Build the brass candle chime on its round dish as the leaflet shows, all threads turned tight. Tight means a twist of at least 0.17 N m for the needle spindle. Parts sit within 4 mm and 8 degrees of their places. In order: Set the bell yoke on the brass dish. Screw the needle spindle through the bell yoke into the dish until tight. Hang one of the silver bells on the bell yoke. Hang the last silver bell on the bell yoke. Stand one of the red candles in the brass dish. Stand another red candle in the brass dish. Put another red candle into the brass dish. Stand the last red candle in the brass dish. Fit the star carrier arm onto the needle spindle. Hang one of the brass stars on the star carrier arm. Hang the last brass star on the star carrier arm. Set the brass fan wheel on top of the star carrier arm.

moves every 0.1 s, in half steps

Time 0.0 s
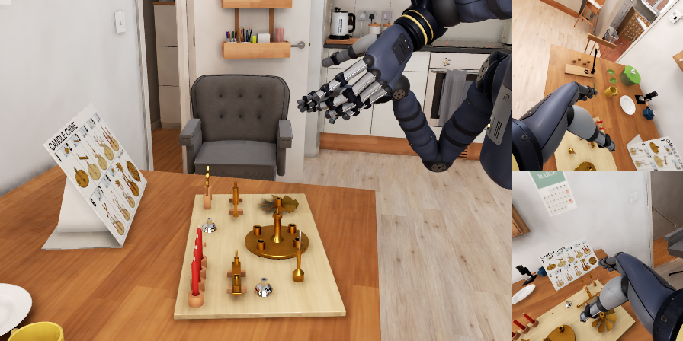C520 R542574571428550452436478574096t515488623i521606624m504606625r487607622l472604602e640616603 L527530442418547533519467593096t515512623i521394624m504394625r487393622l472396602e622490391

hold
B503500506
B509500521
B516501539
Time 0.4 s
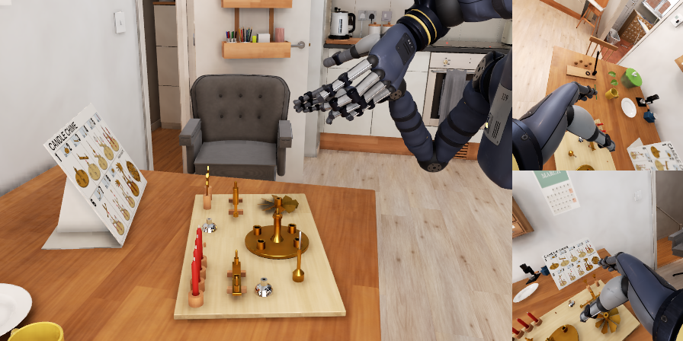C520 R537574567430550449433478571096t515488623i521606624m504606625r487607622l472604602e636616602 L528530438417547530515467593096t515512623i521394624m504394625r487393622l472396602e623490390

R495502496 L495502496 B522501552
L496502495 B524501554
R498500497 B521501548
L503500500 B514501534
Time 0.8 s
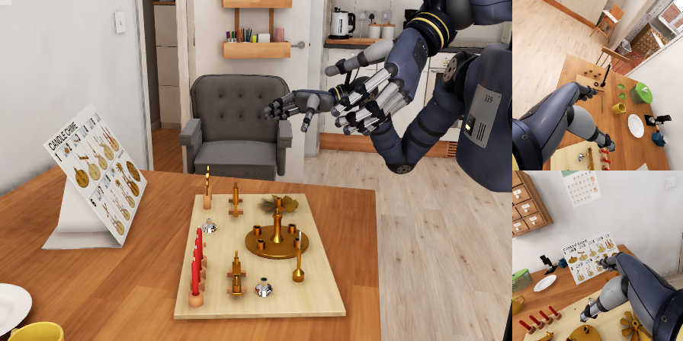C520 R518574548438550439423478560096t515488623i521606624m504606625r487607622l472604602e611616598 L529531419414547517501467594096t515512623i521394624m504394625r487393622l472396602e631491387

hold
R506498505 L505496504
hold
L500500503
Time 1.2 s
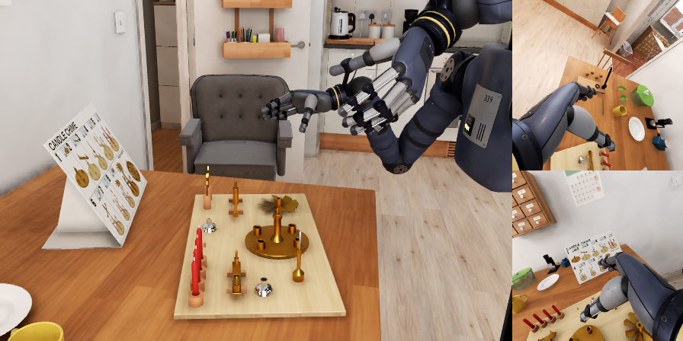C520 R518574547439550439423478560096t515488623i521606624m504606625r487607622l472604602e608616598 L530530418413547516500467594096t515512623i521394624m504394625r487393622l472396602e632490386

hold
hold
hold
hold
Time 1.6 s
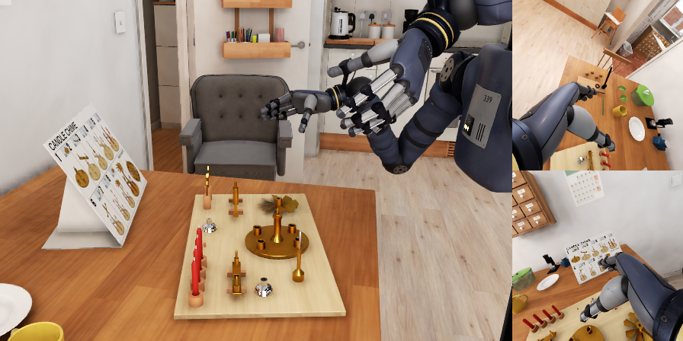C520 R518574547439550439423478560096t515488623i521606624m504606625r487607622l472604602e608616598 L530530418413547516500467594096t515512623i521394624m504394625r487393622l472396602e632490387

hold
hold
hold
Li499500500m500508500r500502501
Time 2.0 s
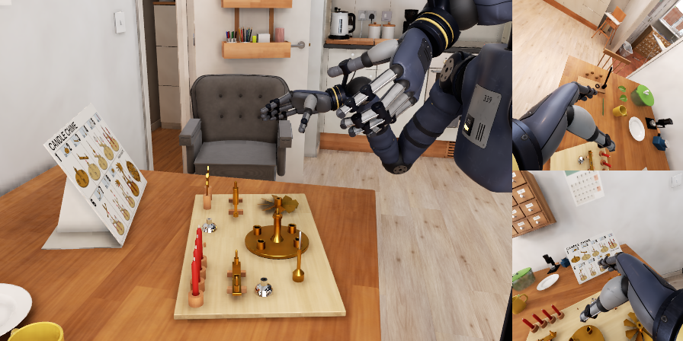C520 R518574547439550439423478560096t515488623i521606624m504606625r487607622l472604602e608616598 L529530418413547516500467594096t515512623i521394624m504394625r487393622l472396602e632490387

Li497500500m500530494r500525500l501510505
Li495500500m501552474r501555484l504540505
Li495500500m502549454r502558458l507562483
Lm502528459r502535448l506550456
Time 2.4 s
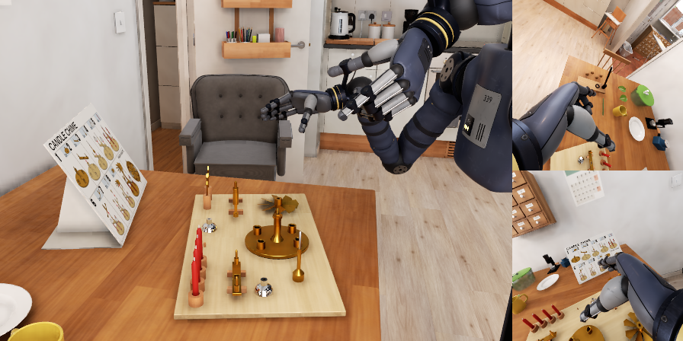C520 R518574547439550439423478560096t515488623i521606624m504606625r487607622l472604602e608616598 L529530418413547516500467594073t515512623i516395624m505453588r489456591l478453596e632490387

Lr501511464l503521457
Lm500501493l500501478
Lr500500496l500499495
Lm500500499l501500498
Ll501500498
hold
Ll500500498
hold
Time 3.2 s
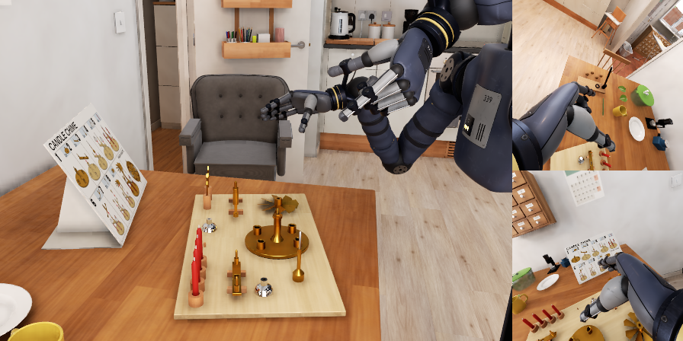C520 R518574547439550439423478560096t515488623i521606624m504606625r487607622l472604602e608616598 L529530418413547516500467594072t515512623i515395624m506456575r490460566l479461560e632490387

hold
Rm500499500
Ri498500500m500485500r500492501l500499501
Ri496500500m500453485r500462496l502480507
Ri495500500m501446465r502438471l505448498
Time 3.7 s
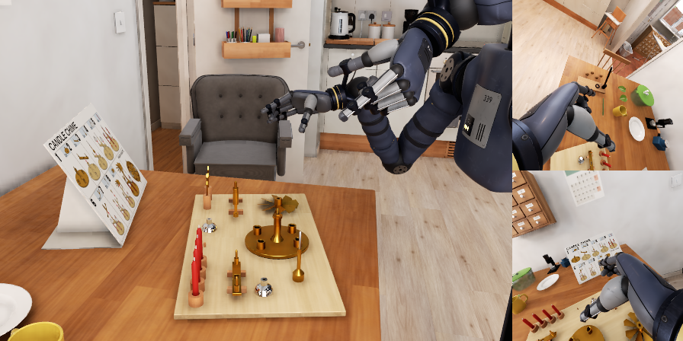C520 R518574547439550439423478560085t515488623i518605624m504570617r487578620l473590608e608616598 L529530418413547516500467594072t515512623i515395624m506456575r490460566l479461560e632490387

Rm502461454r503449450l507439471
Ri498500500m502484466r503477453l505462452
Rl502489465
Rr500500492l500501484
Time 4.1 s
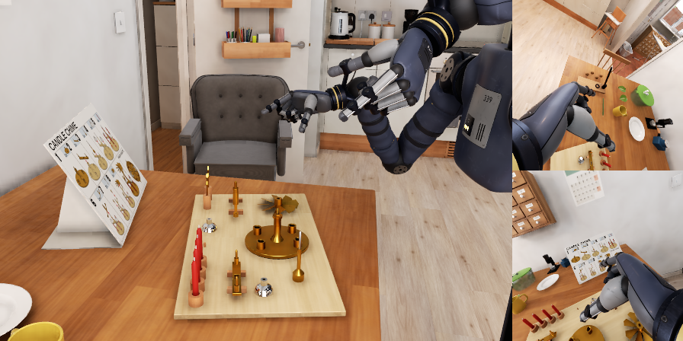C520 R518574547439550439423478560071t515488623i515605624m506544575r490540568l479539563e608616598 L529530418413547516500467594072t515512623i515395624m506456575r490460566l479461560e632490387

hold
Rr500500499
Rl500500499
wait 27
L501504502507500500500
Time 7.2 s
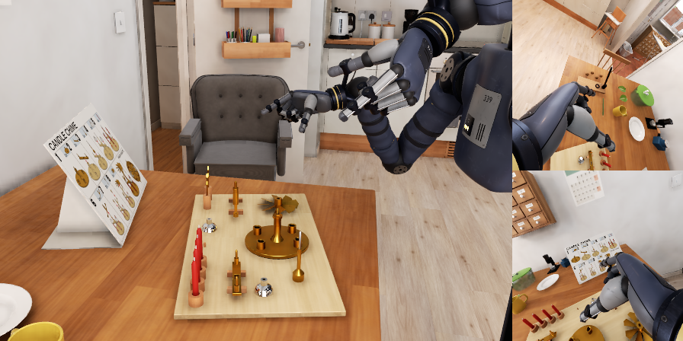C520 R518574547439550439423478560072t515488623i515606624m506543575r490540566l478539560e608616598 L530531418413547516500467594072t515512623i515395624m506456575r490460566l479461560e632490387

L500512503517500500500e503512490
L498520507529500498500e505518484
L497526512540502497500e505526476
L497526520553502498500e507536470
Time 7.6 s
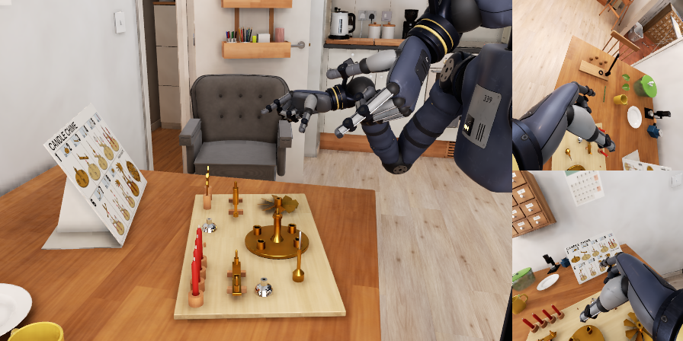C520 R518574547439550439423478560072t515488623i515606624m506543575r490540566l478539560e608616598 L529535421414542528500444583072t515512623i515395624m506456575r490460566l479461560e633494383

L498526527564500499500e508546464
L494524535577500500500e506556461
L491514542590500500500e503566458
L490502547600498500500e502576456
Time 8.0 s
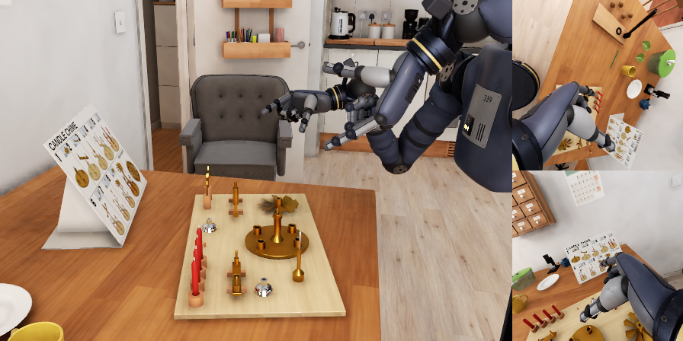C520 R518574547439550439423478560072t515488623i515606624m506543575r490540566l478539560e608616598 L527538430414519547499407536072t515512623i515395624m506456575r490460566l479461560e634505375

L486486548609498499500e496584458
L480468543619496499500e490594460
L474452532626492495500e482602463
L466444515634490492500e474610469
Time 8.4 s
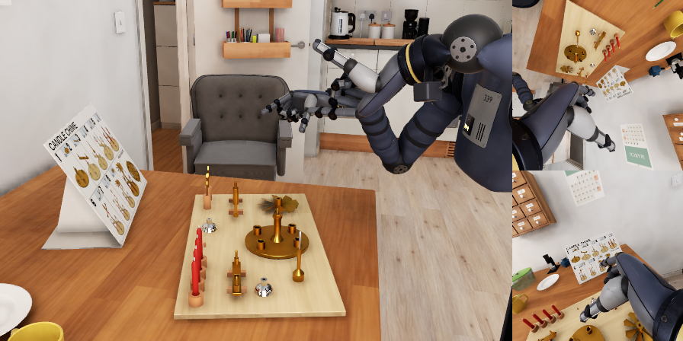C520 R518574547439550439423478560072t515488623i515606624m506543575r490540566l478539560e608616598 L523529438411479540498414449072t515512623i515395624m506456575r490460566l479461560e632524367

L458442494639488486500e466612478
L448450474643486481500e455614486
L436468458642486473500e446620495
L427498452639486466500e436616508
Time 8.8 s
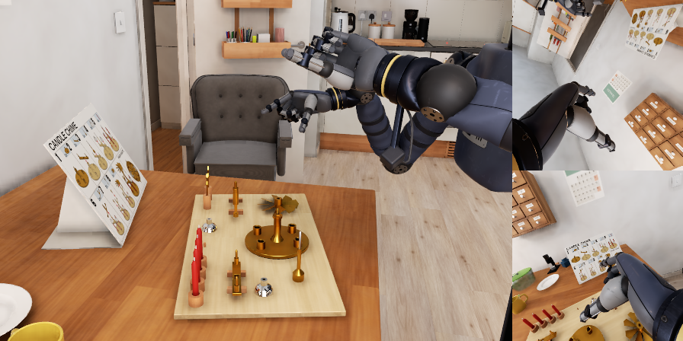C520 R518574547439550439423478560072t515488623i515606624m506543575r490540566l478539560e608616598 L510520429404473500499503400072t515512623i515395624m506456575r490460566l479461560e624548364

L418532457636486458500e432610519
L413568470630486447500e424598529
L415596496621488442500e420592540
L422620526608490434500e419584548
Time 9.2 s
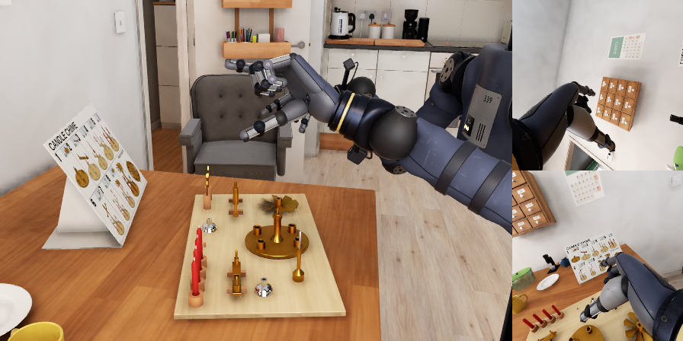C520 R518574547439550439423478560072t515488623i515606624m506543575r490540566l478539560e608616598 L492538425404523487526578443072t515512623i515395624m506456575r490460566l479461560e608569369

L435634556597494430500e419570555
L453642585584496425500e421562561
L472638606568498424500e423552567
L490628617554500425500e427540569
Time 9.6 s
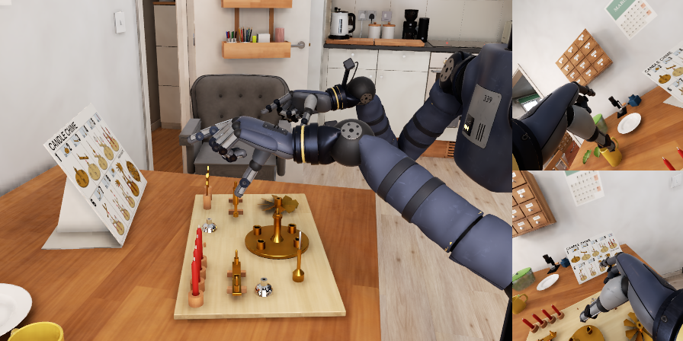C520 R518574547439550439423478560072t515488623i515606624m506543575r490540566l478539560e608616598 L484569445431572513571570490072t515512623i515395624m506456575r490460566l479461560e591582383

L504610609539498431500e435528566
L509592588523496440500e442522563
L509576566512494449500e450516560
L509564548504492455500e458512554
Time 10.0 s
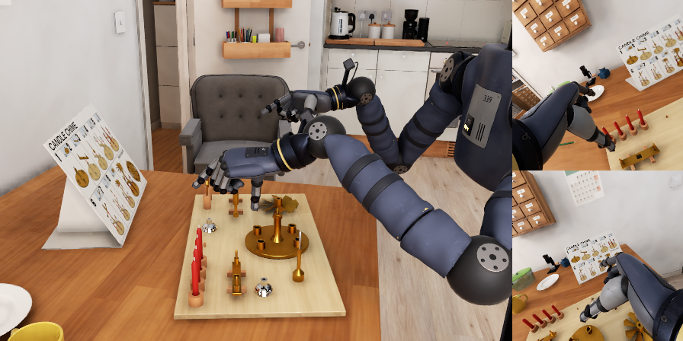C520 R518574547439550439423478560072t515488623i515606624m506543575r490540566l478539560e608616598 L487590463466591524594534502072t515512623i515395624m506456575r490460566l479461560e578588396

L508552537498492461500e464508549
L508542527498494467500e472508543
L507532520496496475500e478506534
L506526515496496481500e483504528
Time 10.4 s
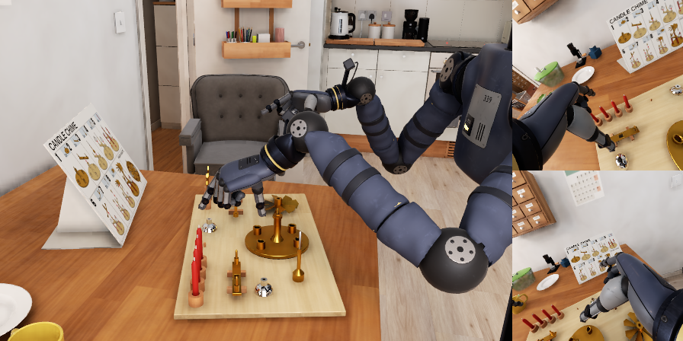C520 R518574547439550439423478560072t515488623i515606624m506543575r490540566l478539560e608616598 L490599468486597521599513506072t515512623i515395624m506456575r490460566l479461560e572589406

L506518511496498485500
L505508506498500491500
hold
L501500502
hold
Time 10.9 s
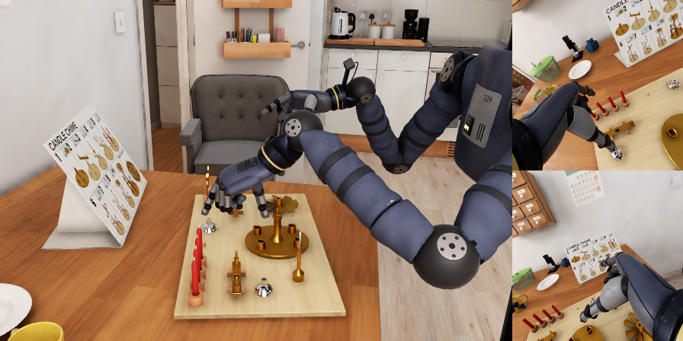C520 R518574547439550439423478560072t515488623i515606624m506543575r490540566l478539560e608616598 L491601470492598520600507506072t515512623i515395624m506456575r490460566l479461560e570589408

hold
hold
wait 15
R495512496513492498500t500505501i500496501 L500518500t500495501i500511502
R488522494525484494500t500512502i500489502 L500540500t500488502i500518502
